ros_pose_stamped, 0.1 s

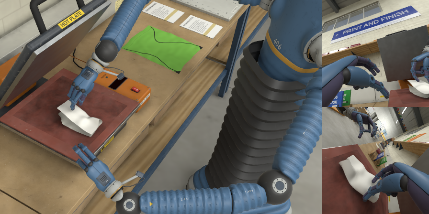R 928 23 1018, 34 2 -94, 64 73 25, 22, tips 16 14 145, 15 69 142, 6 34 80, -9 31 71. L 942 292 1038, 35 -91 -23, -49 3 -87, 56, tips 15 -6 144, 23 -77 143, 6 -77 142, -9 -31 71. Camera 1073 1242 2157, -27 -68 -68, -95 28 11
right_pose: {position: {x: 0.9282, y: 0.0228, z: 1.0178}, orientation: {x: 0.362, y: 0.916, z: 0.073, w: 0.159}}
right_gripper: {position: 0.0221}
right_thumb: {thumb_x: 0.0160, thumb_y: 0.0143, thumb_z: 0.1447}
right_index: {index_x: 0.0154, index_y: 0.0691, index_z: 0.1425}
right_middle: {middle_x: 0.0059, middle_y: 0.0338, middle_z: 0.0802}
right_ring: {ring_x: -0.0089, ring_y: 0.0312, ring_z: 0.0705}
left_pose: {position: {x: 0.9418, y: 0.2923, z: 1.0377}, orientation: {x: 0.316, y: -0.717, z: 0.621, w: 0.031}}
left_gripper: {position: 0.0562}
left_thumb: {thumb_x: 0.0148, thumb_y: -0.0060, thumb_z: 0.1436}
left_index: {index_x: 0.0234, index_y: -0.0772, index_z: 0.1426}
left_middle: {middle_x: 0.0061, middle_y: -0.0772, middle_z: 0.1424}
left_ring: {ring_x: -0.0090, ring_y: -0.0314, ring_z: 0.0705}

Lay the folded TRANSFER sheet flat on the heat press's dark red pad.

right_pose: {position: {x: 0.9299, y: 0.0231, z: 1.0097}, orientation: {x: 0.363, y: 0.916, z: 0.078, w: 0.151}}
right_gripper: {position: 0.0219}
right_thumb: {thumb_x: 0.0150, thumb_y: 0.0143, thumb_z: 0.1447}
right_index: {index_x: 0.0154, index_y: 0.0681, index_z: 0.1425}
right_middle: {middle_x: 0.0061, middle_y: 0.0344, middle_z: 0.0804}
right_ring: {ring_x: -0.0089, ring_y: 0.0312, ring_z: 0.0706}
left_pose: {position: {x: 0.9423, y: 0.2925, z: 1.0368}, orientation: {x: 0.316, y: -0.717, z: 0.621, w: 0.031}}
left_thumb: {thumb_x: 0.0149, thumb_y: -0.0050, thumb_z: 0.1431}
left_ring: {ring_x: -0.0088, ring_y: -0.0314, ring_z: 0.0707}
